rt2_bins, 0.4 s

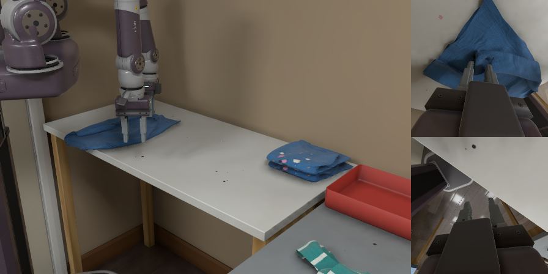R 292 -83 117, -1 -1 -100, 99 -16 -1, 41. L 370 340 40, -5 -17 -98, -26 -95 18, 28. Base. Camera 247 -1319 624, 19 90 -38, 98 -20 0

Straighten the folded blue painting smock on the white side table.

0 121 152 127 127 128 102 145 128 127 145 132 128 137 179 128 128 128
